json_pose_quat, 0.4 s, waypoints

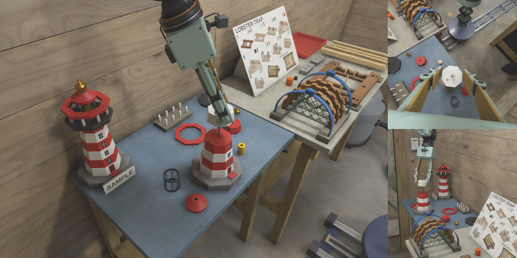R 713 580 251, -29 -28 -91, -71 70 1, 68. Camera 375 1061 664, 52 -57 -64, -74 -67 0
{"arm": {"position": [0.713, 0.580, 0.251], "rotation": [0.191, 0.378, -0.903, 0.077], "gripper": 0.068}}

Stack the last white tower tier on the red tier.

{"arm": {"position": [0.714, 0.581, 0.194], "rotation": [0.185, 0.378, -0.904, 0.075], "gripper": 0.047}}
